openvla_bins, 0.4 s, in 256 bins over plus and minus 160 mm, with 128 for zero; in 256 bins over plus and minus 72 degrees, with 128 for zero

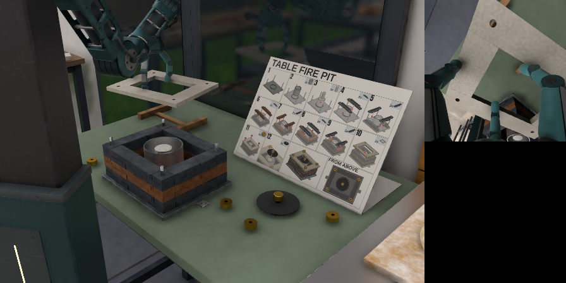R -200 -196 1394, -4 88 46, 83 29 -48, 112, tips 0 -75 152, 51 29 154, -51 29 154. Base. Camera 603, -2 -90 -44

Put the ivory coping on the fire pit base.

128 128 128 128 128 128 255 128 130 128 128 128 128 128 128 128 118 128 127
